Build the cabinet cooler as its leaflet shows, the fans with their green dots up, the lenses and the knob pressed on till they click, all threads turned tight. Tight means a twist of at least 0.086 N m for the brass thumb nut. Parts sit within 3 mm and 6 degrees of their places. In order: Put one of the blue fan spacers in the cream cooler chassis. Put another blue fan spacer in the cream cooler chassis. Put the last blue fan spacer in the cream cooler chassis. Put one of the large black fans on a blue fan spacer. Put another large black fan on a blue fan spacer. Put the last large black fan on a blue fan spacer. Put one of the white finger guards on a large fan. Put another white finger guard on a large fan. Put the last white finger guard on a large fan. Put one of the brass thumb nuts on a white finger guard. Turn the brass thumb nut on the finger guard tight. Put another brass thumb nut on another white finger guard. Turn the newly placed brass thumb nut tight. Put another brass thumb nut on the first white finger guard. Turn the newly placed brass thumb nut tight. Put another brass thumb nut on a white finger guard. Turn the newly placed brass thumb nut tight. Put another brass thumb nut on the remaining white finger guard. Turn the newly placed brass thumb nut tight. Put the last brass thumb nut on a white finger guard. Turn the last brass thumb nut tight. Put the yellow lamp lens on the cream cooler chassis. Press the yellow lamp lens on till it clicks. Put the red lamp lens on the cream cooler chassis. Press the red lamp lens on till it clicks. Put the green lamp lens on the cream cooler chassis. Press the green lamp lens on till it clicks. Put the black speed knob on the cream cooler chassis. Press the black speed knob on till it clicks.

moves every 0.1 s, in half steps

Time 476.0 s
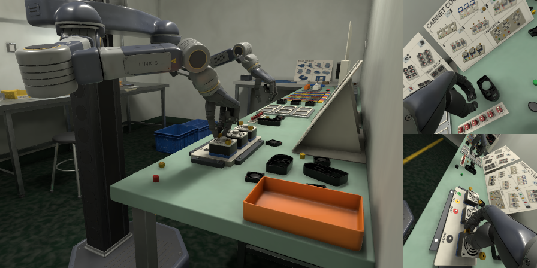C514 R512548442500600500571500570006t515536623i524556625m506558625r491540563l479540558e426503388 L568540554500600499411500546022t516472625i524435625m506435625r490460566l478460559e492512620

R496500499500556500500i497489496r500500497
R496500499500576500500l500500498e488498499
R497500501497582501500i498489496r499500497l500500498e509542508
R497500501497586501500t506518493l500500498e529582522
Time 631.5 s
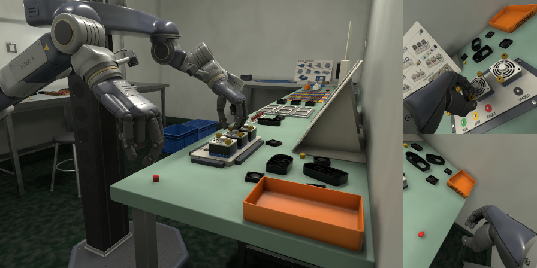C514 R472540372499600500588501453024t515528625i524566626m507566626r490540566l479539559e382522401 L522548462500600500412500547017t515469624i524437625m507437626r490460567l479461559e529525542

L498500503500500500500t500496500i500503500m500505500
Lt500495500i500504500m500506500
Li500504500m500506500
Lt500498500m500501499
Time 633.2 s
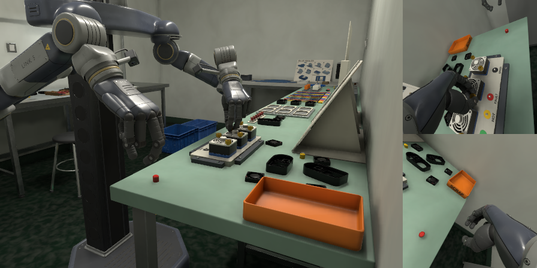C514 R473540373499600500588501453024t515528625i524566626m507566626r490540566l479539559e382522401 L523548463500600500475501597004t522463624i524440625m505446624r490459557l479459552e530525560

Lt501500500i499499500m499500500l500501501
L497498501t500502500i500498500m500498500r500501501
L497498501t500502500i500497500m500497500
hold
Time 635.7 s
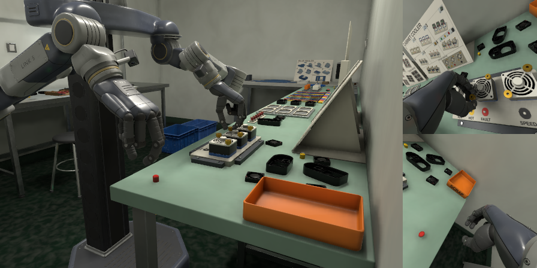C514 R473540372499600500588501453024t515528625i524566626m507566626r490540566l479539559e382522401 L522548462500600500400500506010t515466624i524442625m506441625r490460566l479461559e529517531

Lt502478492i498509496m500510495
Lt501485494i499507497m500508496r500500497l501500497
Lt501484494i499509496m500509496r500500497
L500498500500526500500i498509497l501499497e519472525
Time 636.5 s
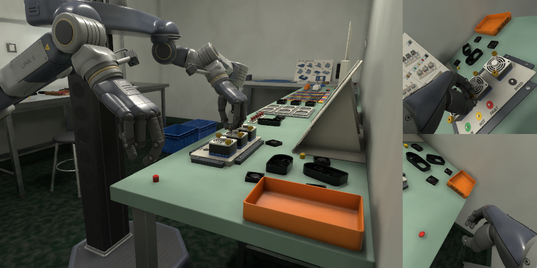C514 R473540373499600500588501453024t515528625i524566626m507566626r490540566l479539559e382522401 L523548462500600500430500572004t520463623i524442625m506445624r491460559l479461553e535513550

L499496502498540499500t496482493i498510496m500507497l500499498
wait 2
Lt494484493m500505497r500499499l500499499
Lt496492497i499505498m500503498
Lt501500500i500501500m500501500r500500501l500500501
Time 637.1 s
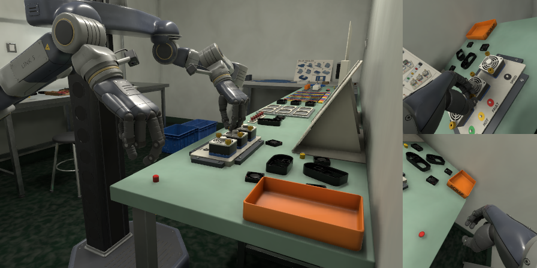C514 R473540373499600500588501453024t515528625i524566626m507566626r490540566l479539559e382522401 L523548462500600500437500578006t521464623i524441625m505446624r490459557l478459552e535513555

Lt500501500i500499500m500498500r500501501l500501501
Lt500503500i500497500m500497500
Lt499503500i500497500m500496500
hold
L499500502500502500500t499500500i500499500m500498500
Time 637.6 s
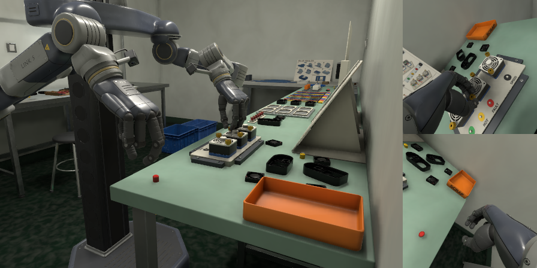C514 R472540373499600500588501453024t515528625i524566626m507566626r490540566l479539559e382522401 L522547462500600500438500578012t521467623i524438625m505442624r490459558l478460552e535513555

hold
R514500512t500502500i500498500m500498500 L499490504500498500500t498503500i500496500m500492500r500500502l501500502
R539500529 L501472506t497505501m501490501r500500504l501502503
R560502543498502499500 L510464521500496500500t496505501m501492501r500501504l501501505
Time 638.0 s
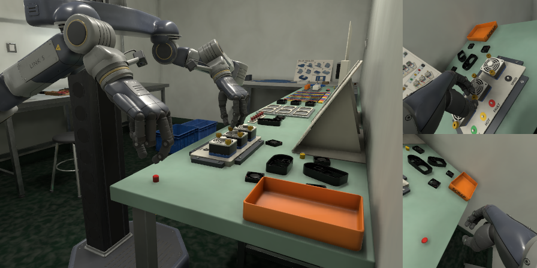C514 R478540376499600500588501453020t515529625i524564626m507565626r490540566l479539559e384522400 L523544463501600500437500578021t518470624i524435625m506434625r490460560l479461554e535512554

R576502552498504499500e556490471 L522468546500494500500m501498501r500500506
R583502556500506500500e570486468 L534478571500490500500t498502500l500500502
R583502559e580488472 L541488586500488500500i499500500l500500502
R583504559500504500500e585490478 L544494592500490500500t499501500
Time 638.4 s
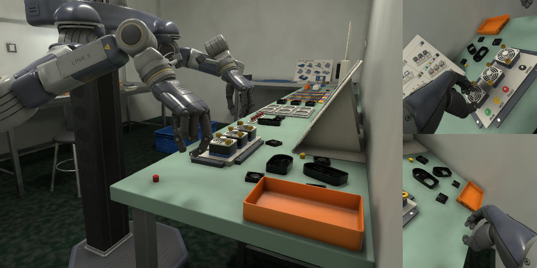C514 R497541388499600500587501450020t515529625i524564626m507564626r490540566l479539559e399520394 L531540479501600500431501573024t516472624i524434625m506433626r490460565l479461558e534511568

R583504556500506500500e589490483 L544496592500490500500r500500501l500500502
R583504556e592490490 L542498591500488500500
R583504556498504499500e593488495 L543498590500488500500
R583504556498504499500e595484502 L545496591502490501500
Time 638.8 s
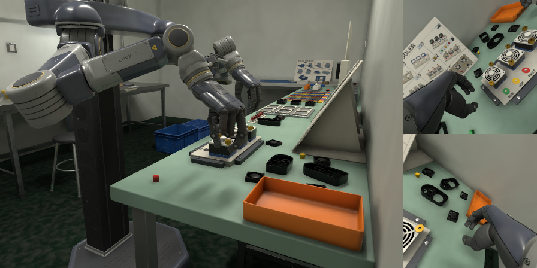C514 R515543401499600500585501447020t515529625i524564626m507564626r490540566l479539559e420517391 L541539499501600499425501567024t515473624i523434625m506433626r490460566l478461559e526514589

R583504556501504498500 L545496591502490501500
R583502556501504498500 L545498591500488500500e444506568
R581504555498506499500 L543498590500488500500e443504563
R581504555 L542496591500488500500e442506553
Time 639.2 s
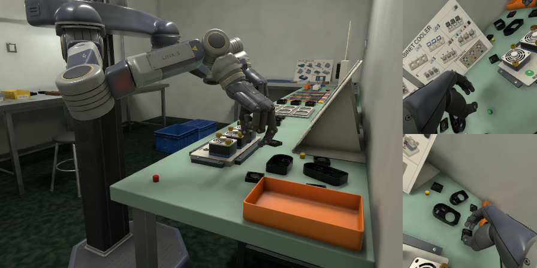C514 R534544413499600500583501444020t515529625i524564626m507564626r490540566l479539559e441514395 L551539519500600500420500560024t515473624i523434625m506433626r490460566l478461559e513516605

R581504555499504497500 L545496591500488500500e445508545
R581504555501504498500 L545498591500490500500e448504537
R583504556500504500500 L543498590500490500500
R584502555498504499500 L541496589501488498500
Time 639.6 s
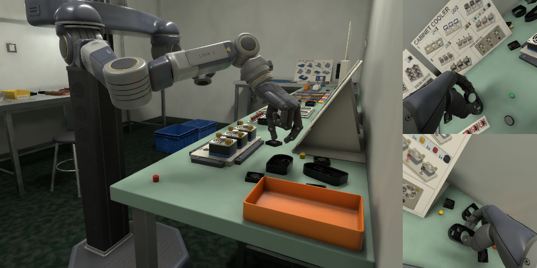C514 R553545425499600500581501441020t515529625i524564626m507564626r490540566l479539559e460510405 L561538539500600499415501553024t515473624i523434625m506433626r490460566l478461559e500517614

R582506553499504497500 L541498586501488498500
R571510548499504497500e564482563 L534502574500490500500e474500514
R556516538499504497500 L523508552500494500500e482500509
R538516523 L513508528503496499500
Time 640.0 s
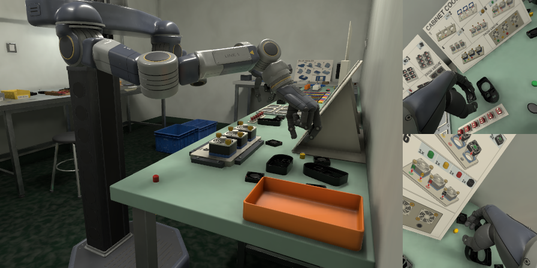C514 R567547435499600500579501439020t515529625i524564626m507564626r490540566l479539559e474507419 L568539553500600499412501548024t515473624i523434625m506433626r490460566l478461559e494518617

R514512507 L503504509
R500506500
R497502498500502500500
hold
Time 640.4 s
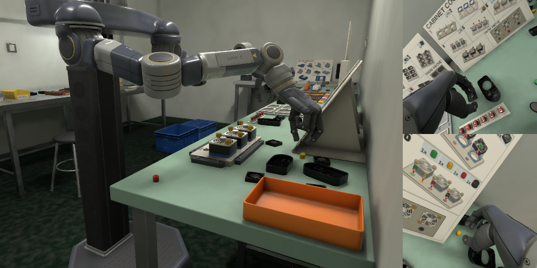C514 R570550436500600500579500438020t515529625i524564626m507564626r490540566l479539559e476507421 L568540554500600500412500547024t515473624i523434625m506433626r490460566l478461559e493518617

hold
hold
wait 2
R496500499
L497498498
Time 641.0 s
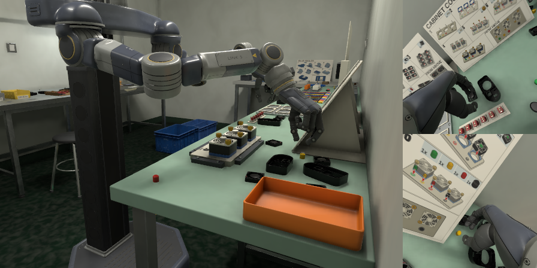C514 R569550436500600500579500438020t515529625i524564626m507564626r490540566l479539559e476507421 L568540554500600500412500547024t515473624i523434625m506433626r490460566l478461559e493518617

L496496495
hold
hold
hold
R502518501500498500500
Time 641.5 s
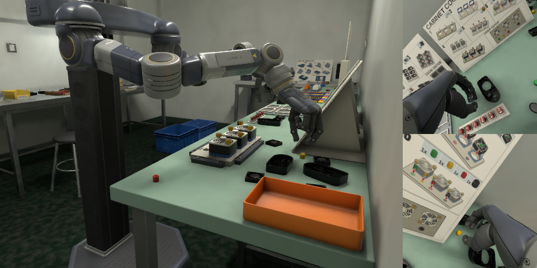C514 R569550436500600500579500438020t515529625i524564626m507564626r490540566l479539559e476507421 L568540554500600500412500547024t515473624i523434625m506433626r490460566l478461559e494518617

R505536503
R503542502501498498500
R499538502
R498528499
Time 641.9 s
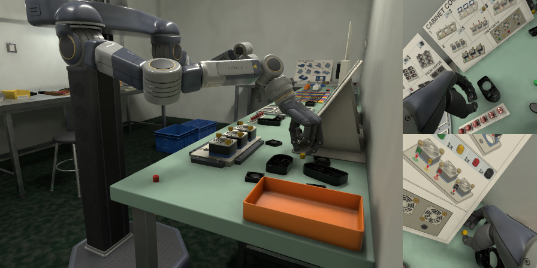C514 R571558436500600500579500439020t515529625i524564626m507564626r490540566l479539559e475511423 L568540554500600500412500547024t515473624i523434625m506433626r490460566l478461559e494518617

R497518501
hold
hold
hold
Rt500505500i500494500m500494500
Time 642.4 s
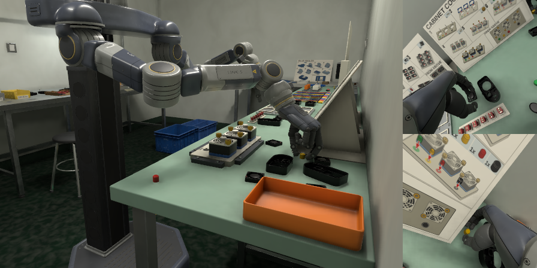C514 R571561436500600500579500439020t515529625i524564626m507564626r490540566l479539559e475513423 L568540554500600500412500547024t515473624i523434625m506433626r490460566l478461559e494518617

hold
Rt500505500i500493500m500494500
Rt500505500i500493500m500494500
Rt500505500i500493500m500494500
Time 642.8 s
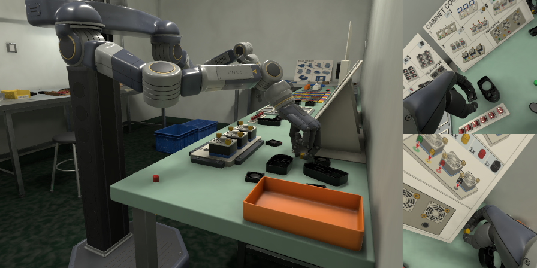C514 R571561436500600500579500439008t515534625i524557626m507558626r490540566l479539559e475513423 L568540554500600500412500547024t515473624i523434625m506433626r490460566l478461559e494518617

Rt500503499i499497499m499498499
Rt501508497i499497498m499498498r500501499l500500499
Rt501510497m499498498r500500497l500500497
Rt501511497i499495498m500496498
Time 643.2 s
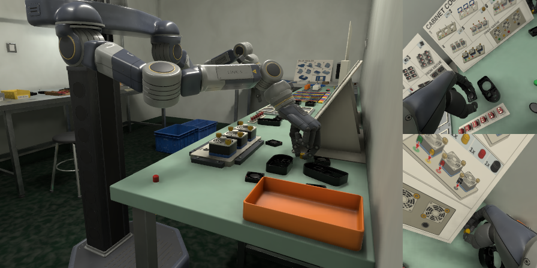C514 R571561436500600500579500439006t515535625i524556626m506557626r490540565l479539558e475513423 L568540554500600500412500547024t515473624i523434625m506433626r490460566l478461559e494518617

Rt501509497i499494498m500495498r500500497
Rt501508498r500500497l500500498
hold
Ri498494498r500500497l500501498
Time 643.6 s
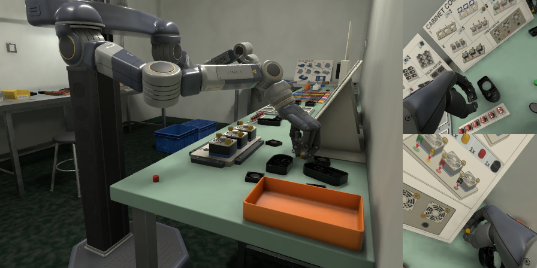C514 R571561436500600500579500439005t515535625i525556626m506556625r491540561l479539555e475513423 L568540554500600500412500547024t515473624i523434625m506433626r490460566l478461559e494518617

hold
Rl500501498
R497498498m500497499r499501498l500501498
hold
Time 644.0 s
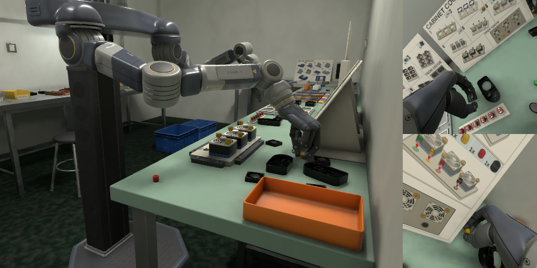C514 R571561436500600500579500439006t515535625i524556626m506556625r490541558l478541553e475513423 L568540554500600500412500547024t515473624i523434625m506433626r490460566l478461559e494518617

hold
Rr500502499
hold
R497494498
R497472498500504500500
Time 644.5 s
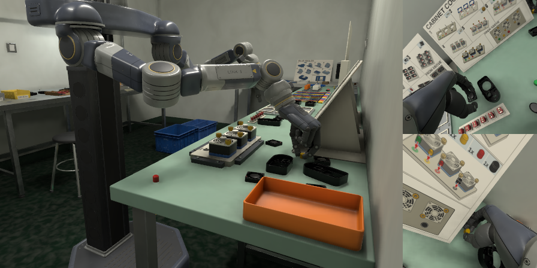C514 R570560436500600500579500439006t515535625i524556626m506556626r490542557l478541552e475513423 L568540554500600500412500547024t515473624i523434625m506433626r490460566l478461559e494518617

R496446499500510500500e511472502
R490428508500522500500e516460508
R479424513500532500500e520458513
R463436523500536500500
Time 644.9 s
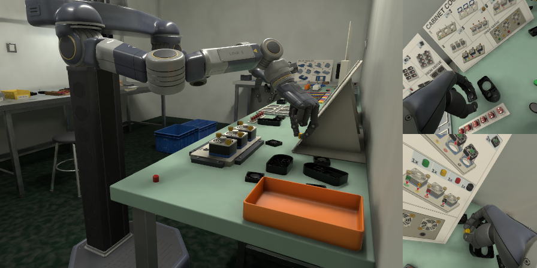C514 R567545438500600501566500425006t515535625i524556626m506556626r490542557l478541552e478505424 L568540554500600500412500547024t515473624i523434625m506433626r490460566l478461559e494518617

R445452535500536500500
R435472543499536502500
R430488547499536502500
R429496548499536502500e508506517
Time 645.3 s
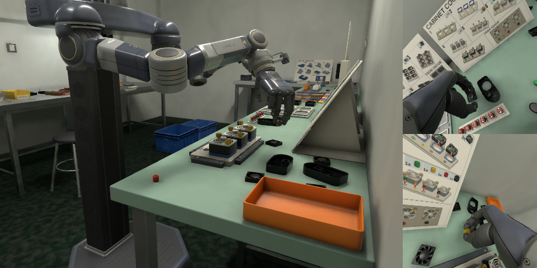C514 R554539448501600500544499410006t515535625i524556626m506556626r490542557l478541552e479504426 L568540554500600500412500547024t515473624i523434625m506433626r490460566l478461559e494518617

R427500547502538501500
R427500550502536501500e512482515
R430500549501534503500e514424505
R430498547501536503500e515394506
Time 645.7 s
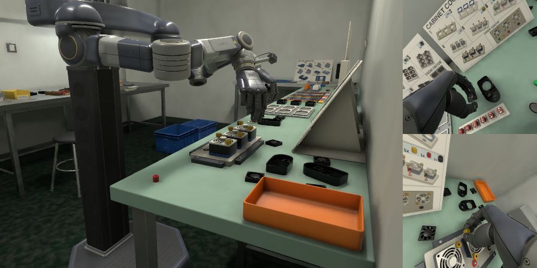C514 R538539459501600500518500402006t515535625i524556626m506556626r490542557l478541552e481498428 L568540554500600500412500547024t515473624i523434625m506433626r490460566l478461559e494518617

R426500544501538503500e509402516
R425504546502538501500e508416527
R428508545502538501500e508438532
R443516538501534503500e509468533
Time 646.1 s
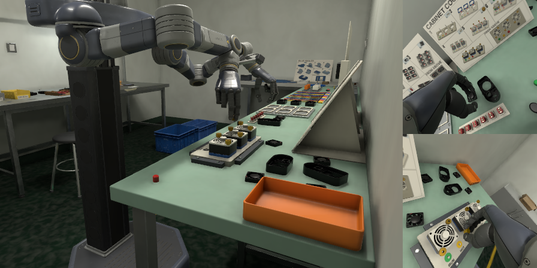C514 R523541469501600500490500401006t515535625i524556626m506556626r490542557l478541552e483480432 L568540554500600500412500547024t515473624i523434625m506433626r490460566l478461559e494518617

R456528528501528503500e510490528
R475546515502526501500e509498526
R491558503502528501500e507500522
R496544499502520501500e506500519
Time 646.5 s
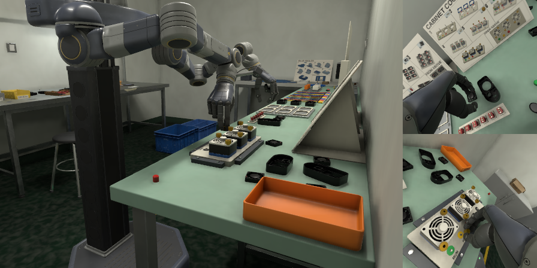C514 R519551471500600500470500405006t515535625i524556626m506556626r490542557l478541552e485478438 L568540554500600500412500547024t515473624i523434625m506433626r490460566l478461559e494518617

R497522501502510501500e502494511
R498508499e502494508
R498502499500502500500e500490507
Re500490507
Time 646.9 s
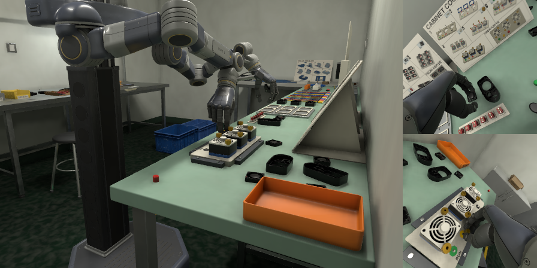C514 R519553471500600500467500406006t515535625i524556626m506556626r490542557l478541552e485477440 L568540554500600500412500547024t515473624i523434625m506433626r490460566l478461559e494518617

R497500501
Re499494504
hold
hold
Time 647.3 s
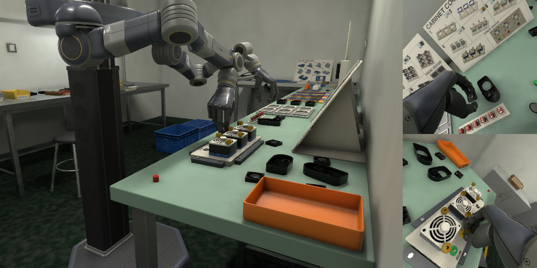C514 R519553471500600500467500406006t515535625i524556626m506556626r490542557l478541552e485475441 L568540554500600500412500547024t515473624i523434625m506433626r490460566l478461559e494518617

hold
R499502502
R501506503
R501508503
R500508500
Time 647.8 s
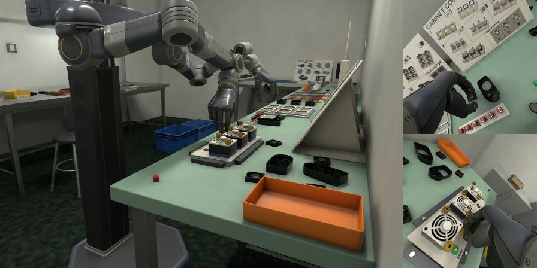C514 R520555472500600500467500406006t515535625i524556626m506556626r490542557l478541552e485476442 L568540554500600500412500547024t515473624i523434625m506433626r490460566l478461559e494518617

R497506498
R496506499
hold
hold
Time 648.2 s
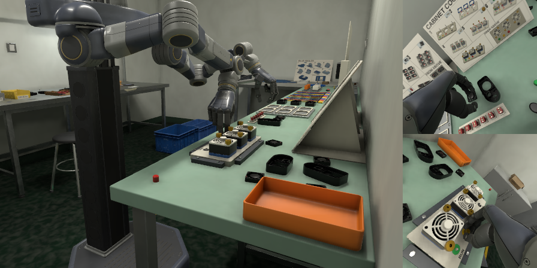C514 R520556472500600500467500406006t515535625i524556626m506556626r490542557l478541552e486477442 L568540554500600500412500547024t515473624i523434625m506433626r490460566l478461559e494518617

hold
Rt501505499i499497499m500498499
Rt501500500i500499500m500499500
Rt500499500i500502500m500502500
